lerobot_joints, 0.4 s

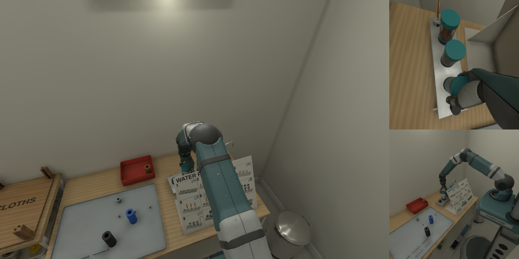R joints 1 60 77 44 131, 677 9 133, 40 45 -80, -54 -59 -60, 69, tips 17 43 124, 23 125 114, 4 129 119. Torso joints 756. Base. Camera 22 147 940, 74 -25 -62, -32 -95 0
{"j1.pos": 0.6, "j2.pos": 59.6, "j3.pos": 76.8, "j4.pos": 43.6, "j5.pos": 131.5, "grip.pos": 72, "thumb_x.pos": 17.4, "thumb_y.pos": 43.3, "thumb_z.pos": 123.8, "index_x.pos": 22.5, "index_y.pos": 124.8, "index_z.pos": 114.5, "middle_x.pos": 4.3, "middle_y.pos": 129.1, "middle_z.pos": 119.1, "t1.pos": 756.4, "forward.pos": 0.0, "left.pos": 0.0, "turn_left.pos": 0.0}

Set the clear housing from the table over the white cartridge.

{"j1.pos": 0.2, "j2.pos": 60.6, "j3.pos": 74.9, "j4.pos": 44.7, "j5.pos": 166.5, "grip.pos": 56, "thumb_x.pos": 18.0, "thumb_y.pos": 54.5, "thumb_z.pos": 119.8, "index_x.pos": 21.4, "index_y.pos": 119.9, "index_z.pos": 117.9, "middle_x.pos": 4.5, "middle_y.pos": 127.5, "middle_z.pos": 119.4, "t1.pos": 756.3, "forward.pos": 0.0, "left.pos": 0.0, "turn_left.pos": 0.0}
